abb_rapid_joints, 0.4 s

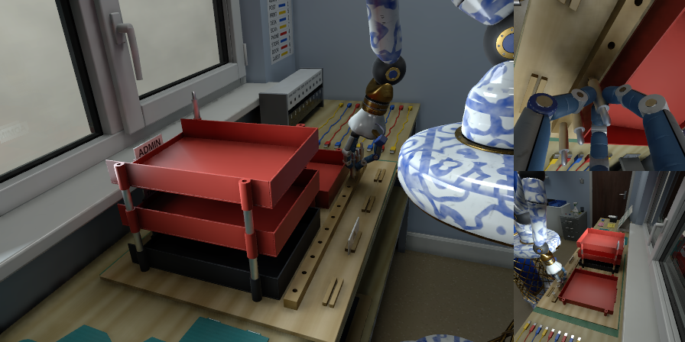R joints 20 42 -19 139 123 26 -156, 363 -175 73, 30 0 -95, 95 1 30, 9, tips 0 -12 146, 10 6 146, -11 6 146. Torso joints 584. Base. Camera 152 784 519, 41 -81 -42, -90 -42 -8
MoveAbsJ [19.6,42.0,-18.5,138.9,123.3,25.7,-155.6], vmax, fine, tool0;
g_MoveTo 8.6;
Set_thumb [0.0,-12.3,145.7];
Set_index [10.3,6.2,145.9];
Set_middle [-11.0,6.0,145.7];
Set_torso [583.6];
Set_base [0.0,0.0,0.0];

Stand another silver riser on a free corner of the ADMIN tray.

MoveAbsJ [25.2,25.3,-6.8,140.5,90.5,11.7,-120.3], vmax, fine, tool0;
g_MoveTo 0.0;
Set_thumb [0.0,1.4,138.4];
Set_index [-6.7,-3.9,134.9];
Set_middle [5.9,-3.1,134.8];
